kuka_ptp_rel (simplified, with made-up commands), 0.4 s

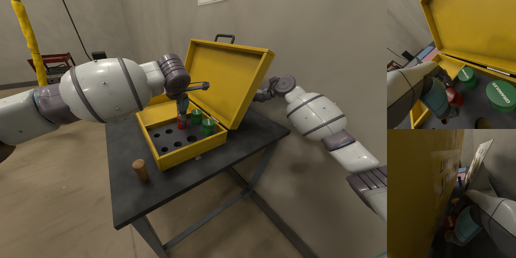R joints 59 58 -1 93 97 -72 16, 743 -441 84, -7 70 -71, 100 10 0, 36, tips 21 28 153, 30 85 155, 5 86 154. L joints 125 15 -83 99 55 -82 68, 760 -180 107, 1 0 -100, -96 28 -1, 58, tips 21 -19 153, 30 -97 155, 6 -97 154. Torso joints 278. Base. Head -22 38. Camera 259 -32 440, 73 -29 -62, -37 -93 0

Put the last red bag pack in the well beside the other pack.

R: PTP_REL {A1 1.68, A2 0.97, A3 0.23, A4 -0.47, A5 0.89, A6 -1.52, A7 0.62}
R: GRIP(21.4)
L: PTP_REL {A1 1.25, A2 -0.03, A3 1.48, A4 -0.11, A5 1.54, A6 -1.36, A7 -0.84}
L: GRIP(59.0)
